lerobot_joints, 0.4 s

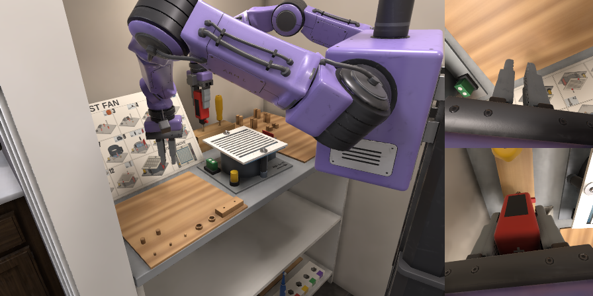R joints 119 -12 -5 48 36 -83 -50, 660 -156 184, 1 2 -100, -98 22 0, 47. L joints 125 26 38 94 -37 -68 9, 535 173 132, 0 1 -100, 80 59 0, 18. Torso joints 803. Base. Camera -16 702 522, 51 -74 -44, -84 -55 -5
{"right_j1.pos": 118.5, "right_j2.pos": -12.0, "right_j3.pos": -5.5, "right_j4.pos": 48.3, "right_j5.pos": 36.0, "right_j6.pos": -82.9, "right_j7.pos": -49.5, "right_grip.pos": 50, "left_j1.pos": 125.1, "left_j2.pos": 25.7, "left_j3.pos": 38.0, "left_j4.pos": 94.1, "left_j5.pos": -37.1, "left_j6.pos": -68.4, "left_j7.pos": 8.9, "left_grip.pos": 19, "t1.pos": 802.9, "forward.pos": 0.0, "left.pos": 0.0, "turn_left.pos": 0.0}

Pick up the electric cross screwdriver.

{"right_j1.pos": 123.7, "right_j2.pos": -11.2, "right_j3.pos": -3.8, "right_j4.pos": 47.1, "right_j5.pos": 37.4, "right_j6.pos": -90.6, "right_j7.pos": -45.5, "right_grip.pos": 40, "left_j1.pos": 125.1, "left_j2.pos": 25.7, "left_j3.pos": 38.0, "left_j4.pos": 94.1, "left_j5.pos": -37.1, "left_j6.pos": -68.4, "left_j7.pos": 8.9, "left_grip.pos": 19, "t1.pos": 803.1, "forward.pos": 0.0, "left.pos": 0.0, "turn_left.pos": 0.0}
